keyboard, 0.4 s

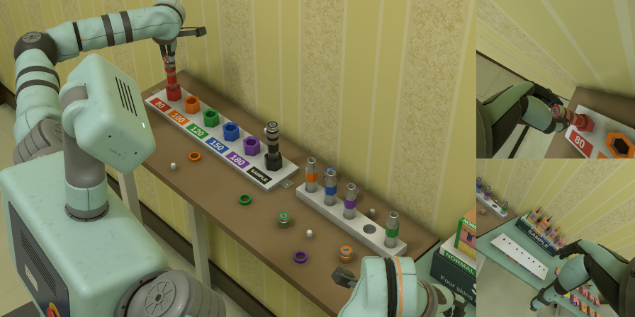R 207 908 633, 0 100 0, 82 0 57, 81, tips 13 -10 103, 18 89 104, 3 90 105. L -221 1112 1580, 0 100 0, 30 0 -95, 22, tips 13 -20 105, 20 -55 106, 5 -55 106. Base. Camera 1237, -3 67 74, 100 5 0

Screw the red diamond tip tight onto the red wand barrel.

L> e34 l1 x16 thumb 0 -7 -2 index 0 1 -1 middle 0 1 -2
